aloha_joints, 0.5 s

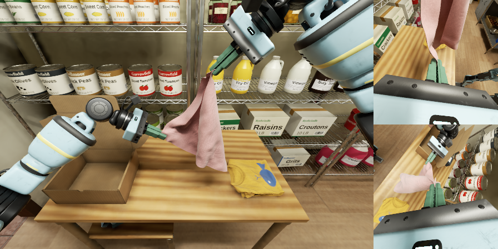R joints 106 27 -50 82 -81 93 -82, 514 -76 1336, 19 63 -76, 54 58 61, 2. L joints 69 36 -45 93 102 -70 -51, 519 87 1106, 8 -84 -54, -99 -2 -12, 2. Torso joints 500. Base. Head 0 36. Camera 124 0 1441, 81 0 -59, 0 -100 0
[1.208, 0.627, -0.783, 1.622, 1.775, -1.218, -0.886, 0.02, 1.859, 0.463, -0.868, 1.437, -1.408, 1.618, -1.429, 0.02, 0.500, 0.000, 0.000, 0.000, 0.001, 0.629]

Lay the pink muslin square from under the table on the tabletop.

[1.335, 0.652, -0.838, 1.648, 1.666, -1.316, -0.800, 0.00, 1.884, 0.469, -0.922, 1.440, -1.482, 1.683, -1.709, 0.01, 0.500, 0.000, 0.000, 0.000, 0.001, 0.631]
